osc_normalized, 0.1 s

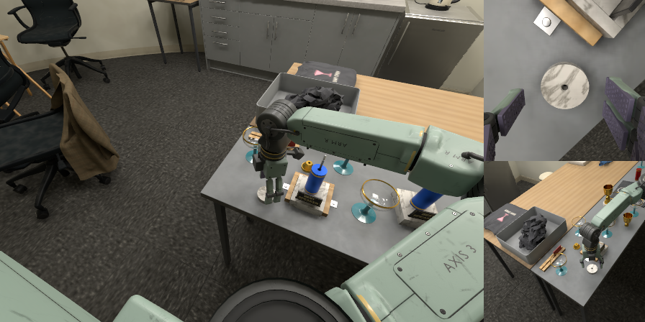R 601 124 813, 1 0 -100, -78 -62 0, 81. Base. Camera 228 34 1338, 61 29 -74, 43 -90 0

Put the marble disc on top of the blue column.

[0.000, -0.001, -0.042, 0.000, 0.000, 0.000, -0.36, 0.000, 0.000, 0.000]
